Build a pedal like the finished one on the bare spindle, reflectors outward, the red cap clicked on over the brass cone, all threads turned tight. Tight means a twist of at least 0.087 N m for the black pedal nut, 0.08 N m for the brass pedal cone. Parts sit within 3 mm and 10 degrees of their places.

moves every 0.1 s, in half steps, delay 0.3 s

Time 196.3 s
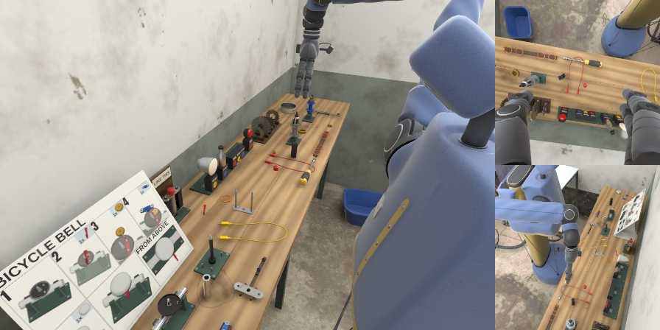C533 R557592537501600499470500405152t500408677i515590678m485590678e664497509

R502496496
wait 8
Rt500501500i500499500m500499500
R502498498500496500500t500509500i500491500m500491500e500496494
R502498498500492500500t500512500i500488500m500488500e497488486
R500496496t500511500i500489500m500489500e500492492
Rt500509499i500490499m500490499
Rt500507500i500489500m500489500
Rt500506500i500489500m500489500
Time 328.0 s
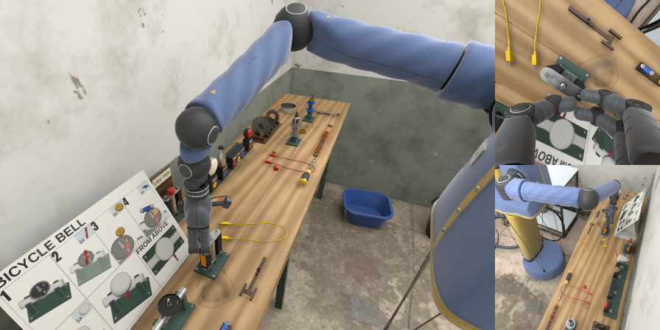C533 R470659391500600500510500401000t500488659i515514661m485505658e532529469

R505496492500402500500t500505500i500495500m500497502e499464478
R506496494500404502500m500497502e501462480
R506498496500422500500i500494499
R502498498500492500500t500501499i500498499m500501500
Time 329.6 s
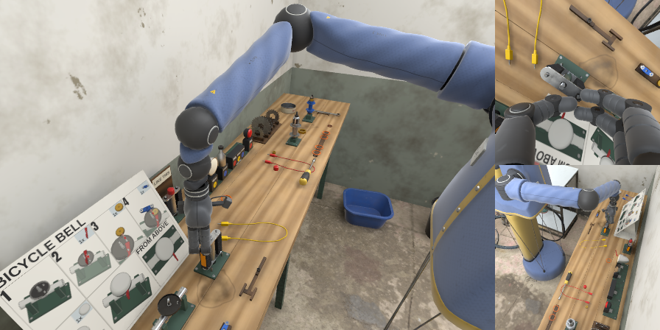C533 R470659390500600500512500401000t500488659i515513661m485505658e532528469

R506496496500406502500m500496501
R508498496500420500500t500506500i500494500
R502498498500490500500t500501499i500498499m500501500e498500494
R496498498500564500500t500503497i500496497m500500499e499528514
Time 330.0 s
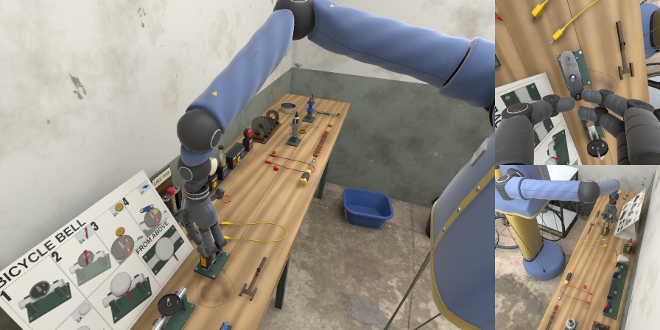C533 R471659389500600500572500430006t500485659i515515661m485512659e532520463

R496498502500594500500t500505495i500494495m500498497
R496500502500598500500
R496498502500598500500t500507496i500493496m500497498e499544520
R498498504500596500500
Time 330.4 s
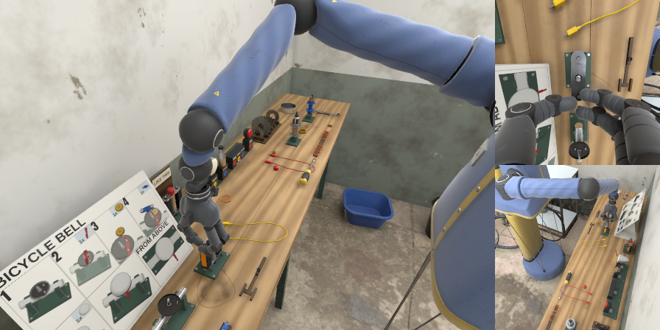C533 R471659389500600500584500445000t500488660i515513661m485508660e532518463

R500498500500572500500
R500498500500534500500
R500498498500508500500
hold
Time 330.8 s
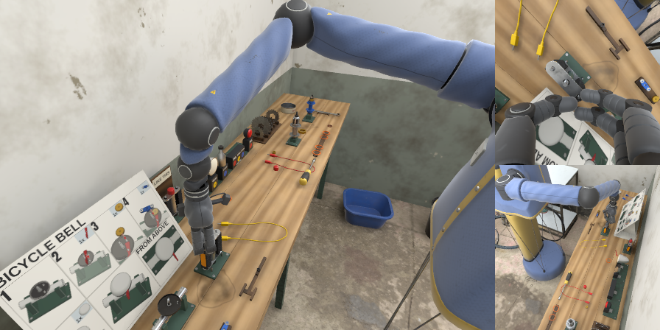C533 R470659390500600500524500403000t500489659i515514661m485505657e532528468

R502498496
Rt500503498i500496498
R502498496500498500500t500501500i500499500
R502498494502474500500t500498500i500502500m500502500e497486490
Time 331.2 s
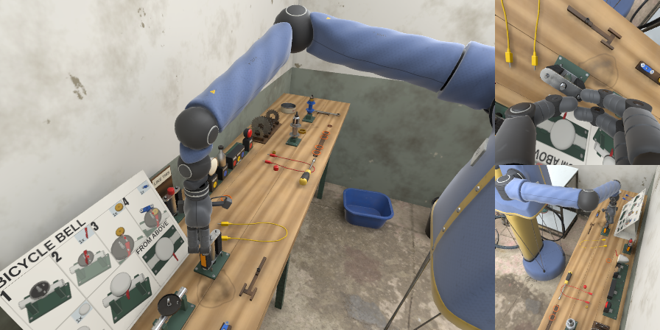C533 R470659391500600500509500400000t500489659i515514661m485505657e533530469

R501498492502434500500t500497500i500503500m500503500
R503498490500410500500t500496500i500504500m500504500
R505498492500404500500t500497500i500501500m500505501e499462478
R505496492500402500500t500505499i500494499m500499503e498458474
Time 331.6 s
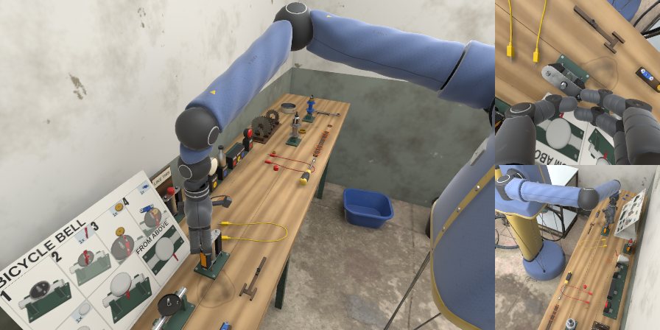C533 R471659390500600500525500403000t500488659i515514661m485506657e532529468

R506496494500404502500m500498503e499462476
R506498496500420500500i500494499
R502498498500490500500t500501499i500498499m500501500
R496498500500564500500t500502497i500496497m500500498
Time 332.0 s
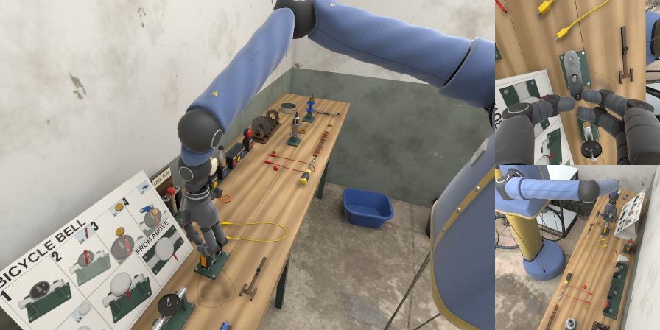C533 R471659389500600500578500438005t500486659i515516661m485510658e532520463

R496498502500594500500t500505496i500495496m500498498e499544524
R496498502500598500500t500506496i500494496m500497498
R498498502500598500500m500497499e499546520
R498498502500596500500
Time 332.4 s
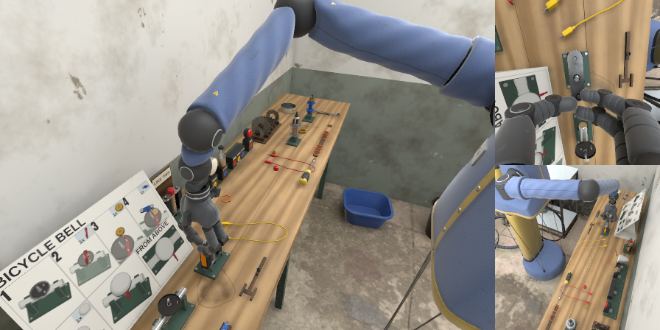C533 R471659389500600500584500445000t500488659i515513661m485508660e532519463

R500498500500572500500t500503498i500496498m500499500
R500498500500532500500t500499500i500499500m500501500
R500498496500482500500t500498500i500502500m500503501e497490490
R501498492502436500500t500497500i500503500m500505501
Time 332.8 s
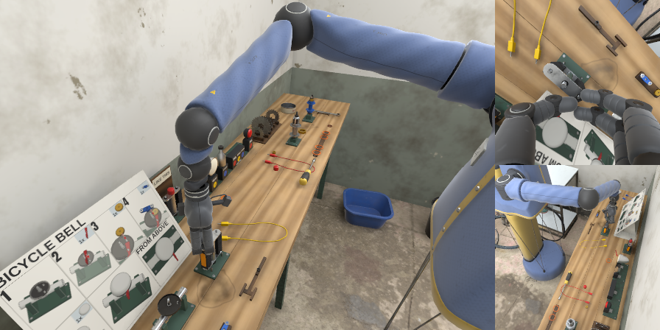C533 R470659390500600500517500402000t500488659i515514661m485505658e532528468

R503498490502410500500t500497500i500504500
R505498492500402500500i500500499m500506501e497464476
R505496492500402500500t500505500i500494499m500498501e499460478
R506496494500404502500i500494499e501462480
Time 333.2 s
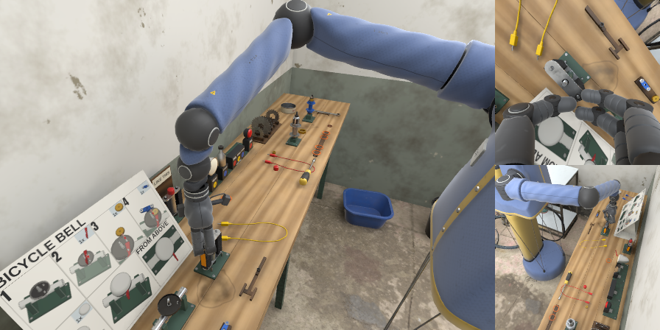C533 R471659390500600500541500409003t500486659i515515661m485508659e532527467

R508498496500422500500i500495500
R502498498500492500500t500501499i500499499m500501500
R496498500500562500500t500502497i500497497m500500499e499532518
R496500502500594500500t500504496i500495496m500498498
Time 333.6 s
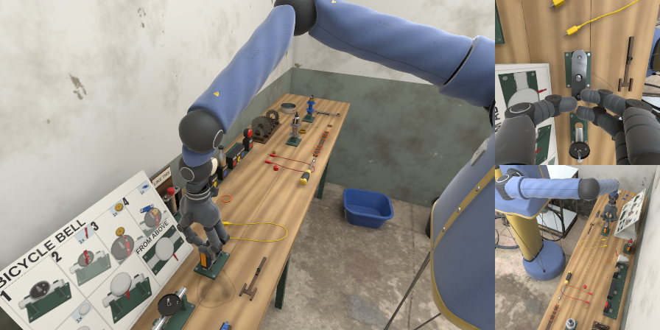C533 R472659389500600500592500460000t500488659i515513661m485508660e532518462

R496498502500600500500t500505496i500494497e499544522
R498498504500598500500t500506496m500497498
R498498502500596500500t500506497m500498499
R500498500500572500500t500503499i500497499m500499500e499532510
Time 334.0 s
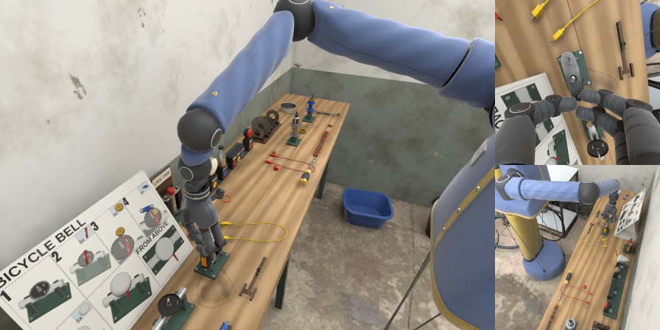C533 R471659389500600500572500431000t500488659i515514660m485508659e532522464

Rt500499500i500500499m500501501
R502498496500482500500t500498500i500501500m500503501
R501498492500436500500t500496500i500503500m500505501
R503498490500410500500t500497500i500502500m500504500e494466474
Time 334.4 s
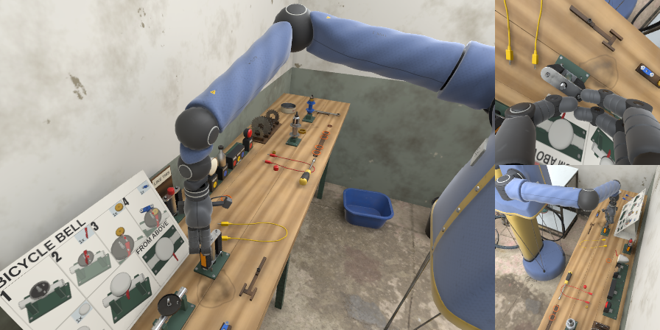C533 R470659390500600500512500401000t500489659i515514661m485505658e532529469

R505498492502402500500i500499500m500505501
R505496492500402502500t500505500i500495499m500498501
R506496494500406502500e501464480
R506498496500422500500t500505500i500495500m500496501
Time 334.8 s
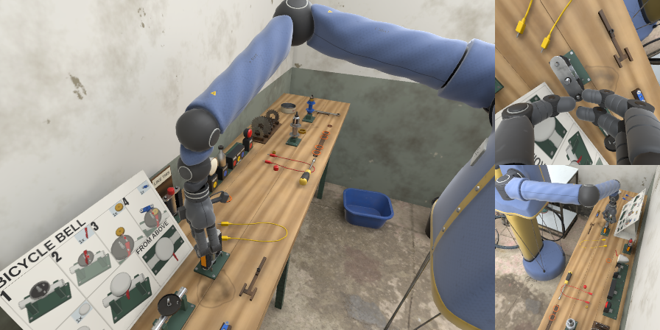C533 R471659389500600500558500418005t500485659i515516661m485509659e532525466

R502498496500490500500t500501499i500498499m500501500
R496498500500562500500t500502497i500496498m500500499
R496498502500594500500t500505496i500495496m500499498e499542524
R496498504500598500500m500497498
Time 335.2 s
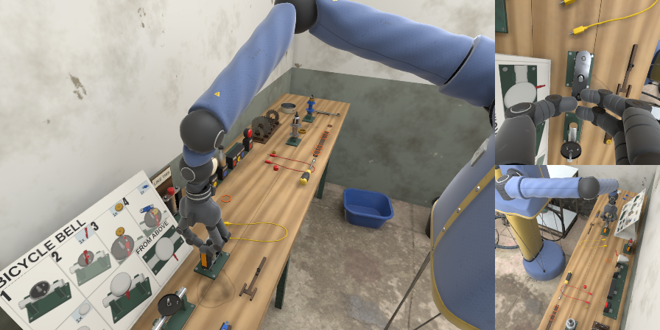C533 R472659389500600500594500465000t500488660i515513661m485508660e532516461

R496498504500596500500t500506496i500494496m500497498e499542518
R498498502500598500500
R500498500500574500500i500493497
R500496500500534500500m500499500
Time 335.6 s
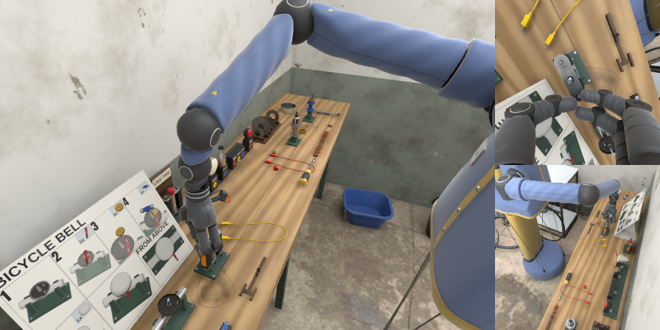C533 R470659390500600500550500413000t500488659i515514661m485506658e532524466

hold
hold
R502498496
Rt500503498i500496498
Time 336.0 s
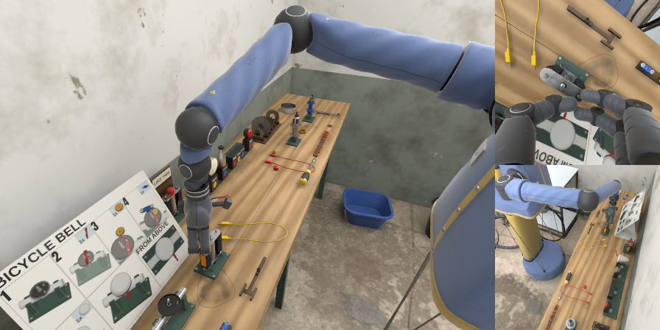C533 R470659391500600500509500400000t500488659i515514661m485505657e533530470

R502498496500496500500t500501500i500500501
R502498496500474500500t500498500i500502500m500502500
R501498492502436500500t500497500i500503500m500503500e495474480
R503498490502410500500t500496500m500504500e494462472
R503496490500402500500i500500499m500506501e496462474
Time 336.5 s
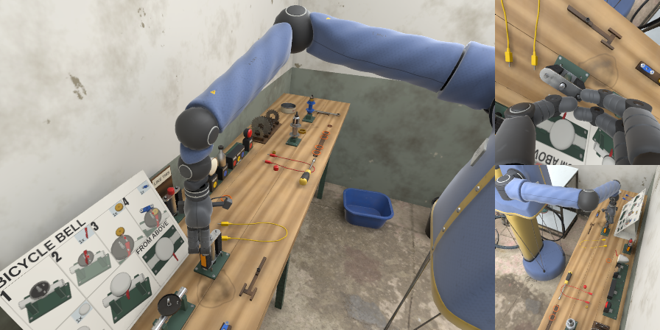C533 R470659390500600500509500400000t500488659i515514661m485505657e533530469

R505498492500402500500t500505500i500494499m500500503e499464478
R506496496500404500500e499464478
R508498496500422500500
R502498498500492500500t500501499i500498499m500501500
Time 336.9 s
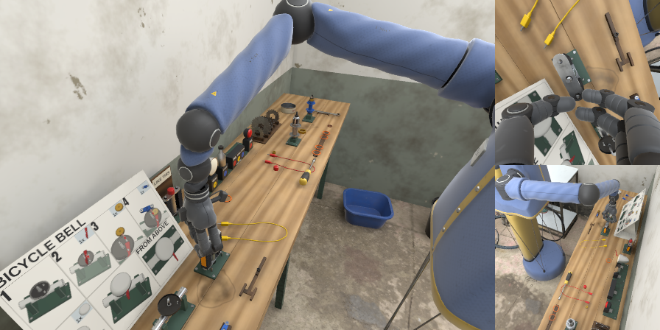C533 R471659389500600500565500424005t500485659i515516661m485508658e532523465

R498498500500564500500t500502497i500496497m500500498e499532516
R496500502500594500500t500505495i500495496m500498497
R496498502500598500500m500497498
R496498502500598500500t500506496i500494497m500497499e499542518
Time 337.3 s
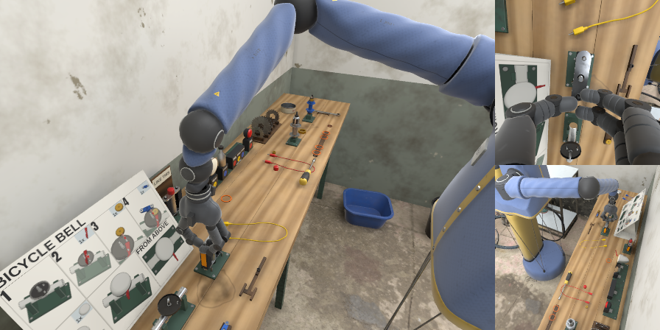C533 R472659389500600500594500465000t500488660i515513661m485508660e532517462

R498498504500596500500
R500498500500572500500t500503499i500496499m500499500
Rt500499500i500499500m500501500
R502498496502482500500t500498500i500502500m500503500
